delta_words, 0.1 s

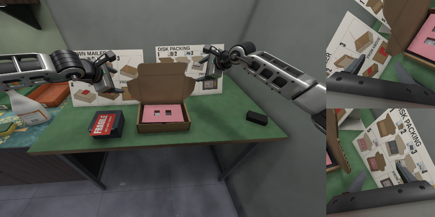R 183 259 560, -37 62 69, 20 -68 71, 84. L -197 259 458, 24 63 73, 36 64 -68, 84. Base. Camera 461, 0 68 74, 100 0 0

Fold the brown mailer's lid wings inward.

R left 1 away 2 ccw 1 L left 7 away 50 tipaway 2 cw 4 tipleft 1 B500500500
